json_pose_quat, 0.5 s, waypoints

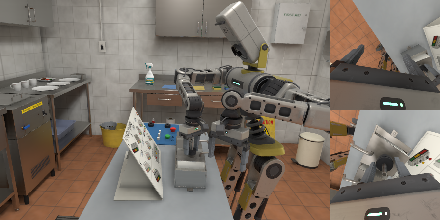R 356 131 150, 0 0 -100, 85 52 0, 53. L 310 380 233, 1 0 -100, 55 -84 0, 110. Base. Camera 629 1033 607, -16 -94 -29, -99 16 2
{"right": {"position": [0.356, 0.131, 0.150], "rotation": [0.001, -0.488, -0.873, 0.000], "gripper": 0.053}, "left": {"position": [0.310, 0.380, 0.233], "rotation": [0.001, 0.958, 0.286, 0.003], "gripper": 0.110}, "base": [0.000, 0.000, 0.000]}

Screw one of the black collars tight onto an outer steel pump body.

{"right": {"position": [0.355, 0.131, 0.150], "rotation": [-0.002, 0.081, -0.997, 0.000]}, "left": {"position": [0.309, 0.380, 0.233]}}
